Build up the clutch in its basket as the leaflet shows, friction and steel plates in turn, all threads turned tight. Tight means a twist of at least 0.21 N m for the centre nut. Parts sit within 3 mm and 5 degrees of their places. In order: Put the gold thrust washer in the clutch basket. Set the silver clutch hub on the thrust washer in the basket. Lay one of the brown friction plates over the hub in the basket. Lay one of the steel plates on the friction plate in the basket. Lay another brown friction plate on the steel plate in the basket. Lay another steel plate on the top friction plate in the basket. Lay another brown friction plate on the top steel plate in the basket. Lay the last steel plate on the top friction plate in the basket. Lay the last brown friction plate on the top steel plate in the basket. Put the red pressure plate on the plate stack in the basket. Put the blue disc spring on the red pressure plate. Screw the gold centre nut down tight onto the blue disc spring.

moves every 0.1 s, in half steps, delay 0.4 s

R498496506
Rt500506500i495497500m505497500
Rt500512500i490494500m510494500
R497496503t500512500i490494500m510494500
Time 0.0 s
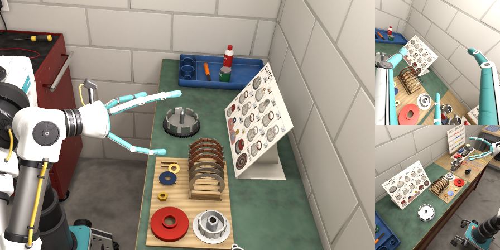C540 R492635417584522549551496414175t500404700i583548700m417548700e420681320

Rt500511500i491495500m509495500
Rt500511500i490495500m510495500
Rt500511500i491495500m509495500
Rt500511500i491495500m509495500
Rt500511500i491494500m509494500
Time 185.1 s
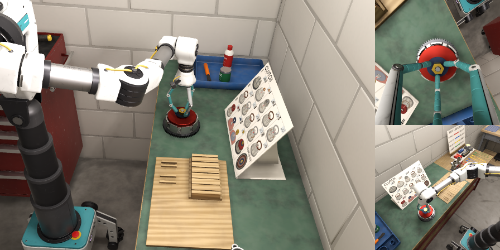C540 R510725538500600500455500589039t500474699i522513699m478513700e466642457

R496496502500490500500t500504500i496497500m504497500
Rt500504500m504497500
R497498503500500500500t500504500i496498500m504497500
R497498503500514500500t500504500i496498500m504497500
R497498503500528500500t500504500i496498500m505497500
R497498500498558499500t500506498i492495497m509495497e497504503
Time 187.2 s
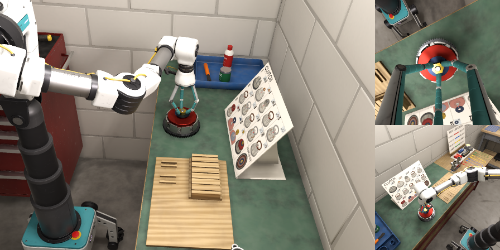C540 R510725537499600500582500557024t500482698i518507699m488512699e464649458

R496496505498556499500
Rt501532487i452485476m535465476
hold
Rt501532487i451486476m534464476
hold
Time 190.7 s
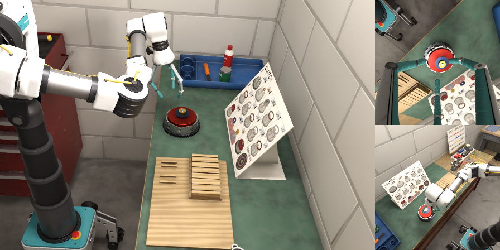C540 R497703538521598498593480532070t500459699i536520699m464521699e466646450

hold
R496498502
hold
hold
hold
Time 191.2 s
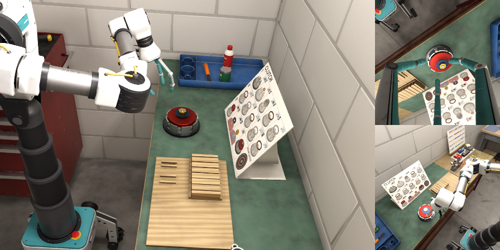C540 R487698538531595500584473546070t500459699i536520699m464521699e469640447

hold
hold
hold
hold
hold
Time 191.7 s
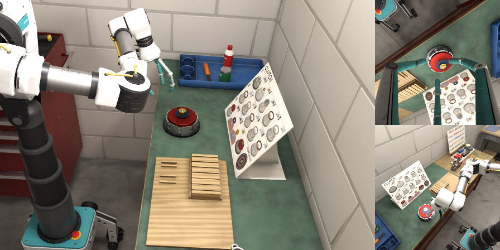C540 R487698538530595500584473546070t500459699i536520699m464521699e469640447

hold
hold
hold
hold
hold
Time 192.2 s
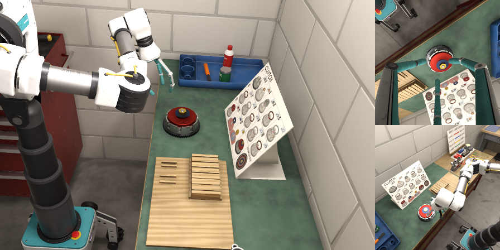C540 R487698538530595500584473546070t500459699i536520699m464521699e469640447

done
